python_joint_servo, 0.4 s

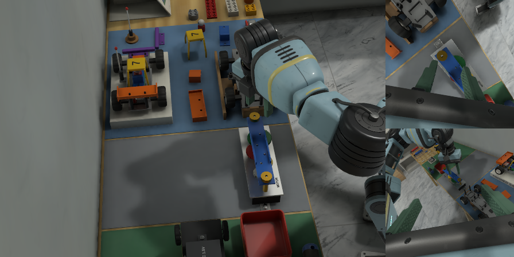R joints 108 30 -30 123 -82 80 16, 409 -38 1156, 15 87 -48, 97 -22 -10, 110. L joints -34 123 73 110 -71 86 -72, 474 273 928, -5 -10 -99, -84 54 -1, 44. Torso joints 329. Base. Camera 373 1171 1887, 18 -63 -75, -97 -23 -5
right.servo_j([1.880, 0.527, -0.519, 2.140, -1.428, 1.401, 0.283])
right.gripper.move(0.110)
left.servo_j([-0.599, 2.148, 1.281, 1.923, -1.245, 1.504, -1.253])
left.gripper.move(0.044)
torso.move(0.329)
base.move(0.000, 0.000, 0.000)

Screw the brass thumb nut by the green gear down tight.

left.servo_j([-0.547, 1.965, 1.294, 2.005, -1.209, 1.419, -0.614])
